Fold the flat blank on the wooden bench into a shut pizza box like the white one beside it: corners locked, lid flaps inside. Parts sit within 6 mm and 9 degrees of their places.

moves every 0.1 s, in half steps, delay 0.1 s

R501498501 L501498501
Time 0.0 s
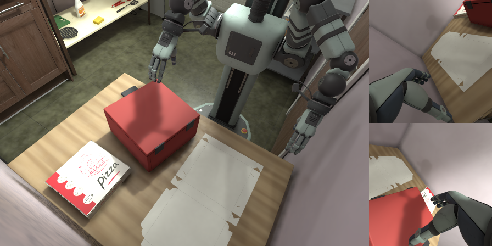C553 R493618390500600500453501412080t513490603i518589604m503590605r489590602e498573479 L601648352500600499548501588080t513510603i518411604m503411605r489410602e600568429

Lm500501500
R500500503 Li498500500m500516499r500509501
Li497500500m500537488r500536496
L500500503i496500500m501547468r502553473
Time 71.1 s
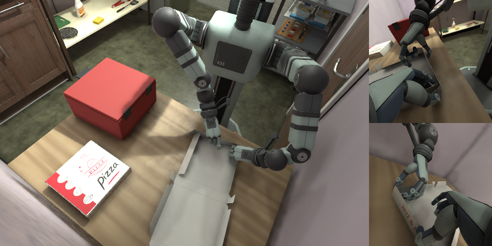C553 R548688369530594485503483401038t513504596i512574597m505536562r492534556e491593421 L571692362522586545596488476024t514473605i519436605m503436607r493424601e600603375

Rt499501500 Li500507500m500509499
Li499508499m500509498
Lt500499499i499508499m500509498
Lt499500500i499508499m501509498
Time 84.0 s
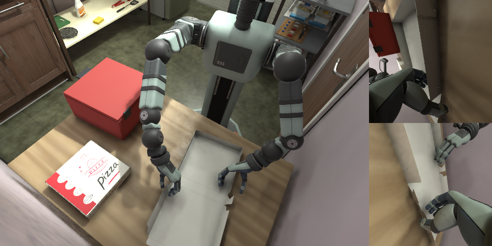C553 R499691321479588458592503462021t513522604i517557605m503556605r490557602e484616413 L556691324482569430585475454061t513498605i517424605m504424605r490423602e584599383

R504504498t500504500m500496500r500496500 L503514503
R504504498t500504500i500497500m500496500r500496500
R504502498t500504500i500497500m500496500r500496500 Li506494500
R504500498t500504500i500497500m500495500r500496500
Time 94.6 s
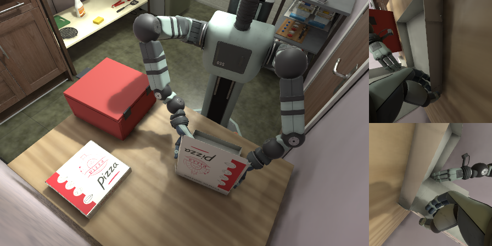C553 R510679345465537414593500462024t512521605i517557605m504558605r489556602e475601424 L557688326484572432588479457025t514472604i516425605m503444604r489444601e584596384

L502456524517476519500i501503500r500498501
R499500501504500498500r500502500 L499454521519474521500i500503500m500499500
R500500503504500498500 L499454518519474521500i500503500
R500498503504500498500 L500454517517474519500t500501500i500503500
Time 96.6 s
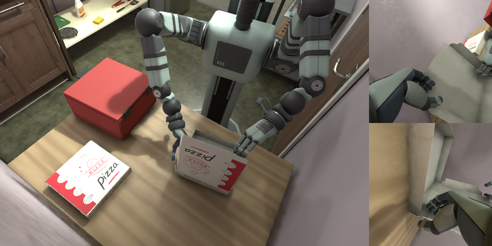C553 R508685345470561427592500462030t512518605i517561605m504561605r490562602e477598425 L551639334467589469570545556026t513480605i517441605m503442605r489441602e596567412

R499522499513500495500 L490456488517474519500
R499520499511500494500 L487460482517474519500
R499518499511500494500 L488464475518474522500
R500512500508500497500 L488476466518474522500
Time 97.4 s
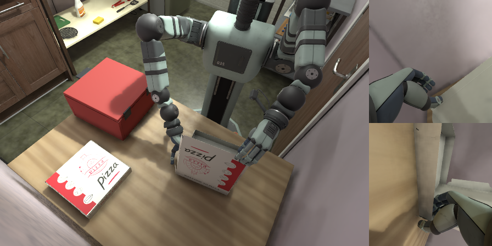C553 R508691345473571435592500462030t512518605i517561605m504561605r490562602e477600423 L546628325453585476535543583026t513480605i517441605m503442605r489441602e594567415

L503498503
hold
hold
hold
R503498500t500504500i500498500m500497500r500496500 L497510509t500496500i500503500m500503500r500503500
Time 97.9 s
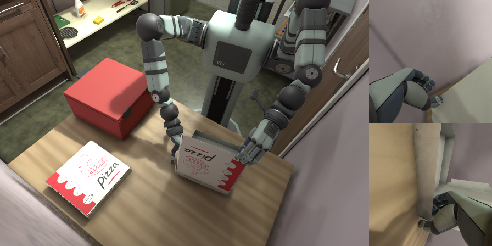C553 R508691345473571435592500462030t512518605i517561605m504561605r490562602e477600423 L546628325453585477534542584026t513480605i517441605m503442605r489441602e594567415

Rt500506500i500496500m500495500r500495500 L493520513t500495500i500504500m500504500r500505500
Rr500495500 L490524513t500495500i500504500m500504500
R503500500t500505500i500496500m500495500r500495500 L492522512t500495500i500504500m500505500r500505500
R504500501t500504500i500497500m500495500r500495500 L495512509t500495500i500504500m500505500r500505500
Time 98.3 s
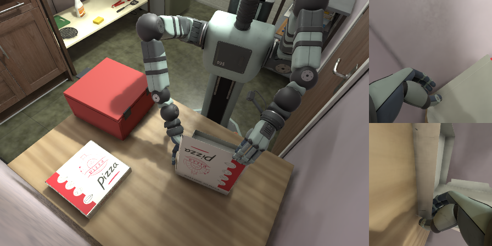C553 R508691345473571435592500462022t512523605i517558605m504556605r490557602e478600423 L545632326453585477534542584018t513476605i517444605m503445605r489445602e593567415

R504498501t500504500i500497500m500495500r500495500 Lt500495500i500504500m500505500r500505500
Rt500505500i500497500m500495500r500495500 L502498504t500495500i500504500m500505500r501505500
R503498500t500505500i500497500m500495500r500495500 Lt500495500i500504500m500505500r501505500
Rt500505500i500496500m500495500r500495500 Lt500495500i500504500m500505500r500505500
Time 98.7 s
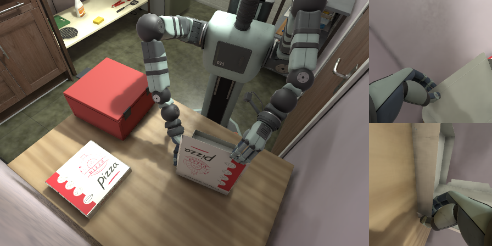C553 R509691345473571435592500462012t512527605i517554605m504551605r490551602e478600423 L544633327453585477534542584007t513470605i517449605m503451605r489451602e592567415

Rt500505500m500495500r500495500 Lt500495500i500505500m500505500r500505500
Rt500505500i500496501m500495500r500495500 Lt500496500i500505500m500504500
Rt500505500i500496501m500497500r500496500 Lt500499500i500505500m501500500
R500498503t500502500i500495500m500500499 L502500504t500492497i500503499m501502499r500504500
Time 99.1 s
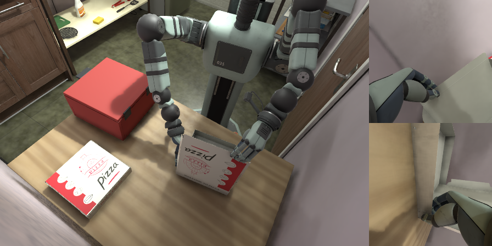C553 R509691344473571435592500462002t512533605i517550605m504545606r489545602e478600423 L544633327453585477534542584000t513466605i517454606m503456606r490457603e592567415

Rt500500499i500493499 L501500501497500500500t501481492i500508496m501505497
Rt501512496i500494498m500495498r500496500 L497500492486500506500t503472486i499513493m500508496r501504498
Rt503522490i499490495m500491496 L494500483473500511500t503472485i499515492m500509495r501506497
Rt504530485i499487493m500490496r501495498 L494502480468500514500r501506497
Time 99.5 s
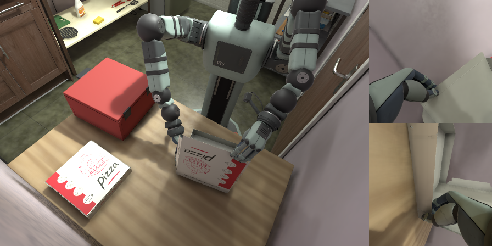C553 R509691345473571435592500462000t512534605i518544605m504545605r489542603e478600423 L544633327452583473534546582000t513463604i518455605m503456605r489458603e592568414

Rr501493497 L492502482468498514500t503474486r501505497e485522466
Rm501490495r502493496 L494504483468498514500e483526462
Rt504527486 L494506483468500514500i503516493e486530456
L495508482466500515500
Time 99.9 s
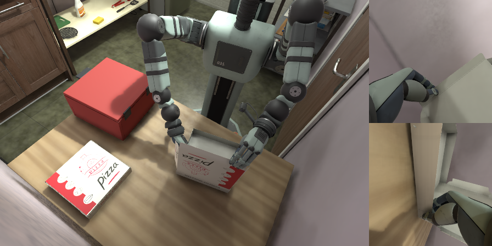C553 R509691344473571435592500462000t512536604i518544604m502544606r489542603e478600423 L542634322445572457529565570000t513463604i514455605m502457605r489458602e590571408

L494508480466498515500
L494508480466498515500
L494510480465498514500
L494512480465498514500e459572450
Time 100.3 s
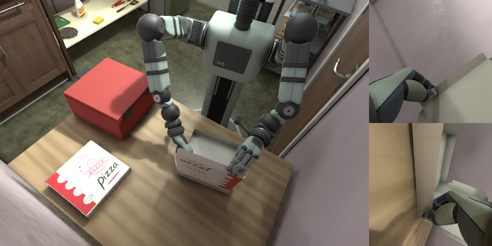C553 R509691344473571435592500462000t512536604i518544604m503544606r490541603e478600423 L540635317438551440521584550000t513463604i514455605m502457605r489458602e586580398

L494512480466500515500t502475487i502516492e459580453
L497514480468500514500e458588460
L497512483472498512500
L500502497494498503500t499474486i497514493
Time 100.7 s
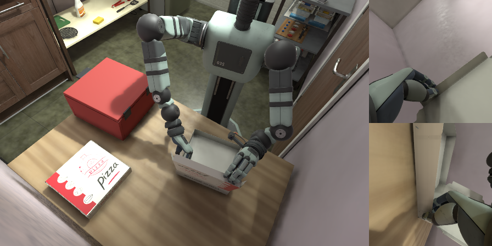C553 R509691344473571435592500462000t512536604i518544605m503544606r490541603e478600423 L538638312434529430512595528000t515463604i520455605m502457605r490458602e576597389

L506492511520498494500
L508484518534500488500
L508484518536502485500
L508484518538502486500
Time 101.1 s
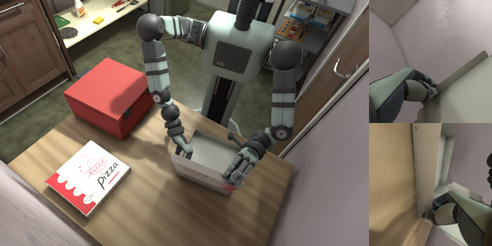C553 R509691345473571435592500462000t512536604i518544605m503544605r490541603e478600423 L538637312436536432515592535000t515463604i520455605m502457605r489458603e583591389

L506486517538500486500
L505486515536500485500
L505486515534500485500t498475487i497515493m502509495
L504492510521498492500
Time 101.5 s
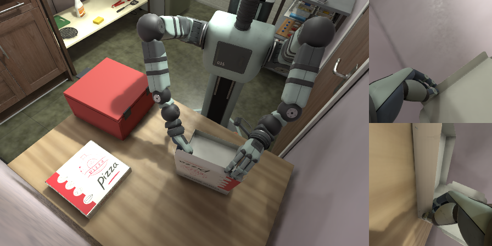C553 R509691345473571435592501462000t512536604i518544605m503544605r490541603e478600423 L540635316440559446525577558000t515463604i520455605m502457605r489458603e597577396

hold
L501498501
L501498501500500500500
Li503516492
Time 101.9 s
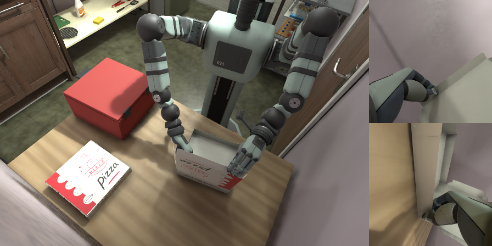C553 R509691345473571435592500462000t512536605i518543604m503544605r490542603e478600423 L540635317443566452527571565000t513463604i514455605m502457605r489458602e599574400

hold
hold
hold
Rt501515494i499494497m501495497r500497498 L502498504500498500500t499487495i501509497m501505498r501503499
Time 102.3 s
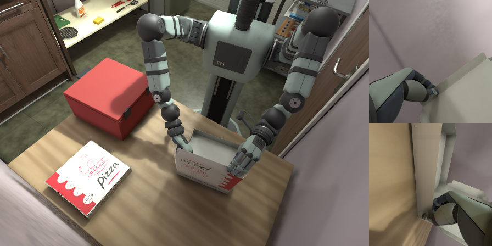C553 R509691344473571435592500462000t512536604i518544604m503544605r490541603e478600423 L540635317443567452527571565000t513463604i515455605m502457605r489458602e599574400

Rt500499500i500499500m500499500r500499500 L502496504501498499500t499500500i499500500m500501500r500501500
Ri500501500m500501500r500501500 L503496506t500501500m500499500r500499500
L502498507503498500500i500499499
Rt500500499i500501500m500501500r500502500 L503498506t500500499m500499499r500499500
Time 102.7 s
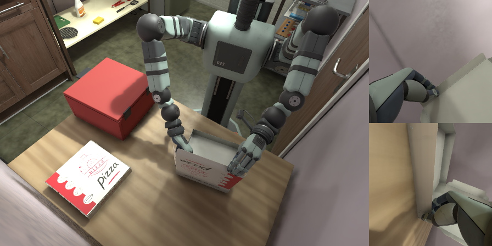C553 R509691344473571435592500462000t512533605i518545605m503545606r490541603e478600423 L540634317444567452527570566000t513465605i514454605m502456606r489457603e599573401

Ri500501500m500501500r500502500 L503498506i500499500m500499500r500498500
Rt500496500i500505500m500505500r500506500 L503498506501498499500t500504499i500495500m500495499r500495500
R502494504501500499500t500491500i500509500m500509499r500510500 L504496504503500497500t500510500i501490501m500491500r500490500
R503472525508510491500t500489500i500512500m500510499r500512500 L510492498507508490500t500513500i502488500m501489500r500487500
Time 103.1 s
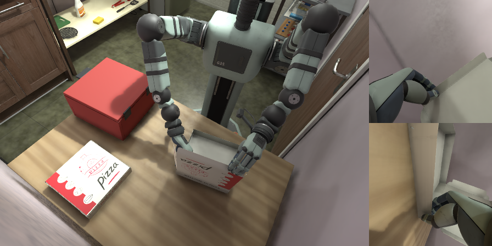C553 R509691345473571435592500462005t512531604i518548605m503549606r490546602e478600423 L541634318445569452527569568003t513467604i514450605m502452605r489453603e599572402

R504448545515520484500t500489500i500513501m501511500r500513500 L521488490511516480500t499513500i502488500m501489500r500492499
R497432550518524481500t500489500i500512500m501510500e490440554 L528486485512520476500t499512500i502489500m501489500r500489499
R486430544521524481500t501491500i500509500m501508500r500510500e487444560 L528488485511520474500t500509500m501491500r500490500
R471428533522526480500i500504500m500505500 L526492484511520474500
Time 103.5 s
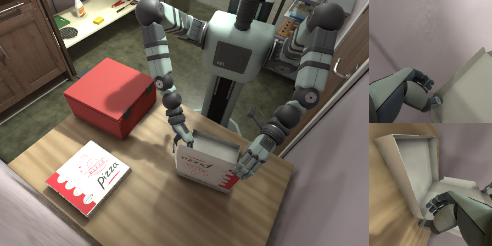C553 R508681353473580447586495449032t512518605i518563605m503562605r490560602e477591430 L545633316451579464544558569033t512483604i517435605m503438605r489440602e602571402

R462428522521526481500i500501500 L524496484513522474500i501500500
R455430507521526481500t500499500 L525500485513522474500
R453432491521524481500 L525504485511520474500
R456434477519524480500 L521512487511520474500i500501500
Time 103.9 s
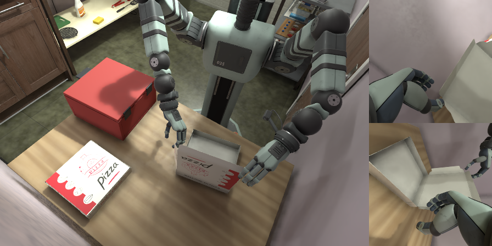C553 R500666357477591466574494433039t513514604i518566605m503565605r490566602e475581443 L551633313463590478564542565039t513486604i518434605m504434605r489434602e605573398

R457436464519526480500 L518518490512520476500
R462442450521526481500 L511524494512520476500
R472448440521524481500 L506528497512520476500
R487458432519524483500 L500530497512520476500
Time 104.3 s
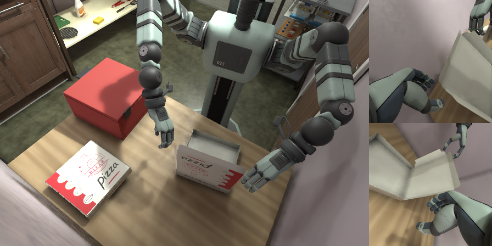C553 R492654350485597482560495420039t513513604i518566605m503565605r490566602e476581443 L554636311477597490578525558039t513486604i518434605m504434605r489434602e606579391

R504464429519524483500 L497530500512520473500
R531474436519524483500 L494528503512520473500
R548484449518524481500 L493526504511520477500
R536492474511516488500 L497516506507512487500
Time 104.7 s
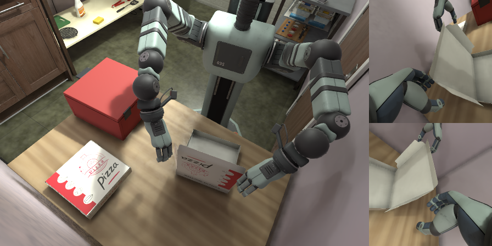C553 R495647334498600501543502410039t513513604i518566605m503565605r490566602e483587429 L554644310497600502589501545039t513486604i518435605m504434605r489434602e603587384

R515496493
hold
hold
hold
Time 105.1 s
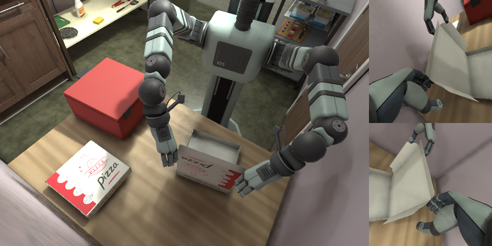C553 R498646332502600505539504408039t513513604i518566605m503565605r490566602e487589425 L554645311501600504591497542039t513486604i518435605m504434605r489434602e602591382

hold
R520496516496484502500 L502498524497500500500
R536492532493472502500 L504496545493498502500
R532492533493486502500 L503492547493494502500
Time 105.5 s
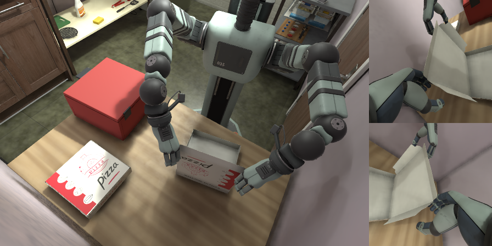C553 R501646333501600503545502411039t513513604i518566605m503565605r490566602e487589426 L554646313501600503591498542039t513486604i518435605m504434605r489434602e602589383

R518494522496508502500 L499496530496492502500
R513500512497518500500 L499502516499492501500
R513502510497520500500 L497502511499490501500
R517500517496524502500 L496500521494486503500
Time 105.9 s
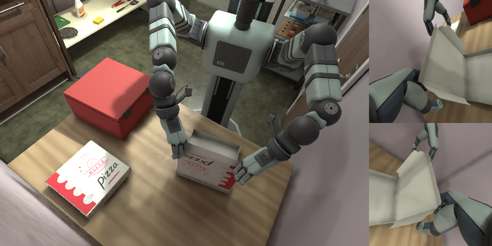C553 R505646338500600499541499409039t513513604i518566605m503565605r490566602e486584430 L554645319500600500588500547039t513486604i518435605m504434605r489434602e598581391

R525500529492524503500 L495500537492486503500
R538504539485510505500e498478526 L494502555486496503500
R545508543482494508500e492484526 L492508564482508505500
R536510537485490505500 L494512552485510507500
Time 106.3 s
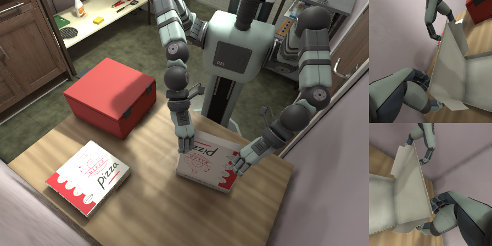C553 R511647343497600491531493405040t512513604i518566605m503565605r490566602e487579436 L553646327497600492585507552040t512487604i518435605m504434605r489434602e594574401

R522510529487492502500 L501510537490508507500
R510506515 L505506518494504503500e493496510
Le493502502
hold
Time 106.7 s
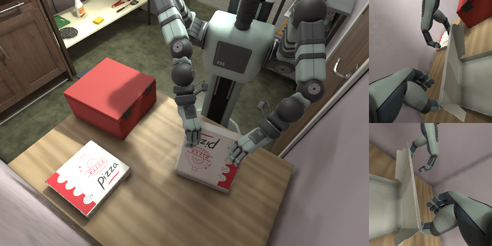C553 R515648348496599484536486408039t512513605i518566605m503565605r490566602e485577441 L553648333493599485587513547039t513487604i518435605m504434605r489434602e592571407

R500500503
R499498504 L503498503
R488498510500506500500 L513498501500496503500
R475498518499512499500 L523498497500490503500
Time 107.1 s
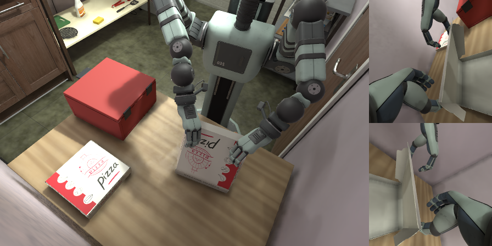C553 R515648348496599484535486407039t513513605i518566605m503565605r490566602e485577441 L553648333493599485587513547039t513487604i518435605m504434605r489434602e592571408

R474500519499516499500 L528500496500486503500
R476500519499516499500 L527500498501486501500
R486500512499510499500 L517500500501490501500
hold
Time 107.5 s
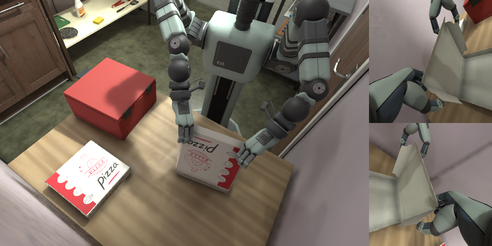C553 R510648352495599484525485404039t513513605i518566605m503565605r490566602e483575444 L558648332493599485582515555039t513487604i518435605m504434605r489434602e593570408

hold
hold
L501498501
hold
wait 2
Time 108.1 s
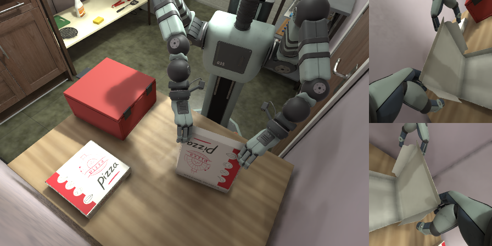C553 R509649352495599483524485404039t513513605i518566605m503565605r490566602e483575445 L559648332493599485582515556039t513487604i518435605m504434605r489434602e593570408

R508500500 L493500507499502501500
R516500501497498500500 L488500513
R518502504496498499500 L486502517497502503500
R520502505496498499500 L486502517497502503500
R521502504496490502500 L485502519496508502500
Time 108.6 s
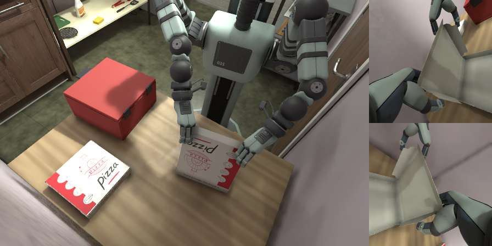C553 R512649352496598482525483405039t512513605i518566605m503565605r490566602e484575444 L557649334491598484582516555039t513487604i518435605m504434605r489434602e592570410

R523502502497484503500 L485502516496516502500
R514502502499488501500 L490502510496512502500t500500501
R507500501
hold
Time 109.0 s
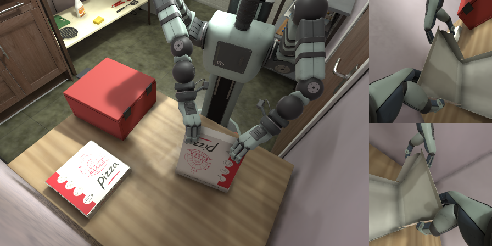C553 R516650352496598480533482407040t512513605i518566605m503565605r490566602e484576444 L554649336489598482586519548040t513487604i518435605m504434605r489434602e592570410

hold
Lt500499500
R502500504497500500500 L503500506500502500500
R508510521490492502500 L508510521494508506500
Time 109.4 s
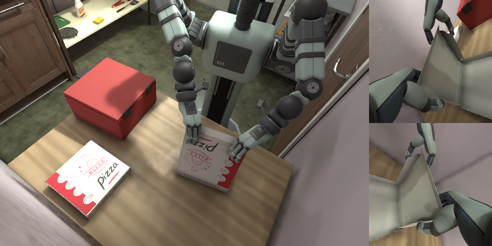C553 R516650352496598480533482407040t512513605i518566605m503565605r490566602e484576444 L554649337489598482586519548040t512487605i518435605m504434605r489434602e592570410

R515520539483486500500 L514520541488512510500t500499499
R517528549480488498500 L518528550485510516500
R517536552479492496500 L520534552486506517500t501498499
R517546546484494493500 L520544546493506516500
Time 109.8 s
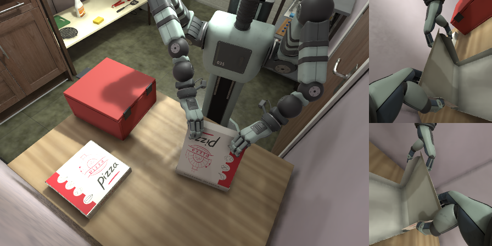C553 R519654359499594467540470413040t512513605i518566605m503565605r490566602e479576447 L556654345479594475587530539040t512487604i518434605m504434605r489434602e596569409

R512550539493496490500 L517548538502506513500
R508554535498496490500 L518554531504504510500
R504558534498496493500 L521558528504502507500
R498558528498498496500 L520558522502502504500e520538444
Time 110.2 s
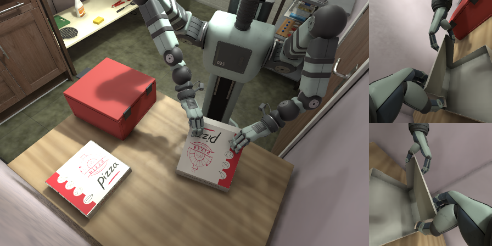C553 R521665368506592462540463416040t512513605i518566605m503565605r490566602e471583446 L560665352470592475585538537039t513486604i518434605m504434605r489434602e603572400

R495552523 L519552515t500500501e513540449
R496532516 L513532507
R499512507 Lt500501500
L503500503
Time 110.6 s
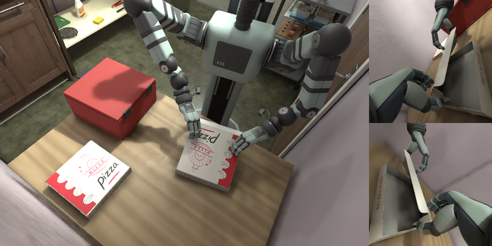C553 R521674371508592462540462417040t512513605i518566605m503565605r490566602e465590443 L563674354469592476585539536039t513486605i518434605m504434605r489434602e607579391

L502498504
R500492503t500498500i500501500m500502500r500502500 L499496499501502499500t500498500i500502500m500502500r500502500
R500464506504494501500t500495500i500505500m500505500r500505500 L487480471503514491500t500499500i500501500m500501500r500504500
R506434511508488500500t500491500i500508500m500509500r500508500e508456549 L473464441502526483500t500492500i500504500m500502500
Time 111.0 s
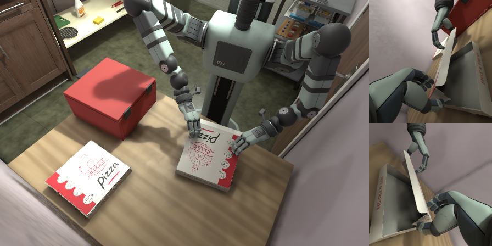C553 R521673372508592462541462417041t512512605i518566605m503566605r490567602e465590443 L563674354469592477586537535038t513486604i518435605m504435605r489435603e607579391

R530430515510486501500t500490500i500510500m500510500r500510500e522452538 L452470432502530480500t500499500i500501500r500502500
R557444513510484501500t500489500i500511500m500511500r500511500e543456510 L432490432504532479500t500498500i500501500
R577468507513484501500t500489500i500509501m500511500r500511500e555462486 L422506437505532480500t501489498i500507499m500504499
R586486502513486501500t500489499i500510500m500511500r500510499 L419516440505532480500t499500500i500501500m500501500
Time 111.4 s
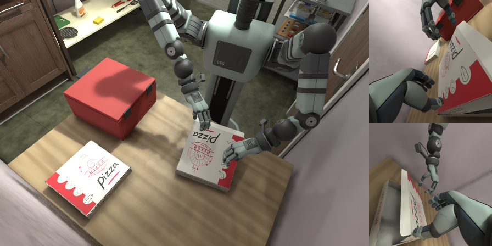C553 R529660374511595470550469419066t512500605i518579605m503579605r490579603e470580450 L551670339479597486596523514033t513482604i518437605m504437605r489438603e598581391

R588500501510486501500t500491499i500508499m500509500r500508499 L421524447504532482500t500503500m500501500
R585510501510484501500r500506500 L422532454502530480500
R581522499510484501500r500503500 L430546464501530482500
R576530495510486501500 L436560475501532482500e487628447
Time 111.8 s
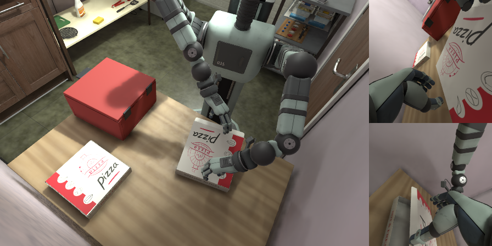C553 R547661375512597480559476423080t512490603i518588605m503589605r490590602e483576442 L534676329492599494599507492031t513483604i518438605m504438605r489438603e590597381

R552536497507490501500 L463558487501520487500e499596463
R521536501503496500500 L493542502500506497500
R504536507 L503522514
R499538507501500501500 L502506516
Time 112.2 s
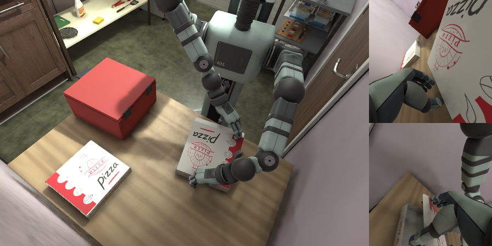C553 R556669374513598485564480426080t512490603i518588605m503589605r490590602e491579433 L528688327498600496598501480032t513483604i518438605m504438605r489438603e588615374

R494530492
R491518475 L503500503
R486512468
R486508468
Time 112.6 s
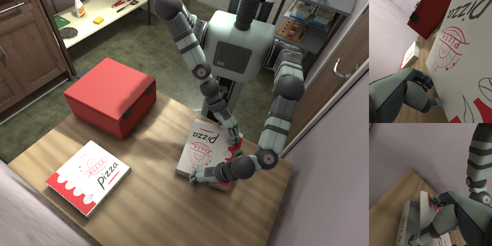C553 R555675371512598486564481425080t514488603i518588605m503589605r490590602e492583428 L528688328498600495598501480032t512483604i518438605m504438605r489438603e588614374

R489504476
Rt496503501 Lt502500501
Rt496503501i499501500
Rt496503501
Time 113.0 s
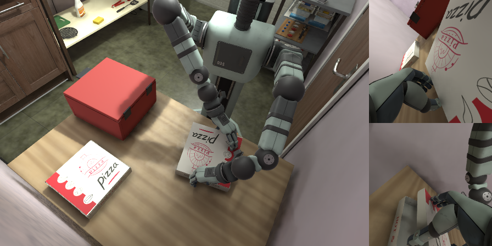C553 R553676367513598485564481425080t515488603i518589604m503589605r490590602e491586426 L528688328498600495598501480032t511483604i517438605m504438605r489438603e588614374

Lt503500500
Rt496503500
hold
hold
